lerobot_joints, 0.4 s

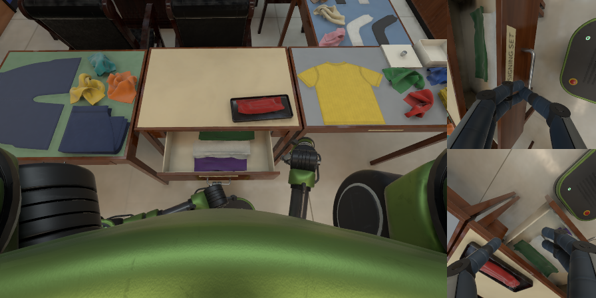R joints 11 -31 131 -20 -52 -143, 371 -301 883, 26 0 -97, -75 64 -20, 66, tips 0 -42 145, 12 41 147, -12 41 147. L joints -68 -26 112 4 -88 68, 231 30 763, 58 1 -81, -81 0 -58, 0, tips 0 5 145, 12 -4 146, -12 -4 146. Torso joints 659. Base. Head 0 69. Camera 86 0 1639, 36 0 -93, 0 -100 0
{"right_j1.pos": 11.1, "right_j2.pos": -30.7, "right_j3.pos": 131.3, "right_j4.pos": -20.1, "right_j5.pos": -52.0, "right_j6.pos": -142.7, "right_grip.pos": 52, "right_thumb_x.pos": 0.0, "right_thumb_y.pos": -42.1, "right_thumb_z.pos": 145.2, "right_index_x.pos": 11.5, "right_index_y.pos": 40.9, "right_index_z.pos": 146.5, "right_middle_x.pos": -11.5, "right_middle_y.pos": 40.9, "right_middle_z.pos": 146.7, "left_j1.pos": -67.9, "left_j2.pos": -26.0, "left_j3.pos": 112.0, "left_j4.pos": 3.9, "left_j5.pos": -87.9, "left_j6.pos": 68.2, "left_grip.pos": 0, "left_thumb_x.pos": 0.0, "left_thumb_y.pos": 4.8, "left_thumb_z.pos": 144.6, "left_index_x.pos": 11.5, "left_index_y.pos": -4.1, "left_index_z.pos": 146.4, "left_middle_x.pos": -11.5, "left_middle_y.pos": -3.7, "left_middle_z.pos": 146.3, "t1.pos": 658.7, "forward.pos": 0.0, "left.pos": 0.0, "turn_left.pos": 0.0, "pan.pos": 0.0, "tilt.pos": 68.7}

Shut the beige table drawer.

{"right_j1.pos": 11.1, "right_j2.pos": -30.7, "right_j3.pos": 131.3, "right_j4.pos": -20.1, "right_j5.pos": -52.0, "right_j6.pos": -142.6, "right_grip.pos": 52, "right_thumb_x.pos": 0.0, "right_thumb_y.pos": -42.6, "right_thumb_z.pos": 145.2, "right_index_x.pos": 11.5, "right_index_y.pos": 40.6, "right_index_z.pos": 146.5, "right_middle_x.pos": -11.5, "right_middle_y.pos": 40.5, "right_middle_z.pos": 146.7, "left_j1.pos": -73.5, "left_j2.pos": -24.7, "left_j3.pos": 101.3, "left_j4.pos": 1.0, "left_j5.pos": -76.9, "left_j6.pos": 73.8, "left_grip.pos": 0, "left_thumb_x.pos": 0.0, "left_thumb_y.pos": 3.7, "left_thumb_z.pos": 144.5, "left_index_x.pos": 11.5, "left_index_y.pos": -3.1, "left_index_z.pos": 145.1, "left_middle_x.pos": -11.5, "left_middle_y.pos": -2.1, "left_middle_z.pos": 145.6, "t1.pos": 658.7, "forward.pos": -0.1, "left.pos": 0.0, "turn_left.pos": 0.0, "pan.pos": 0.0, "tilt.pos": 68.7}
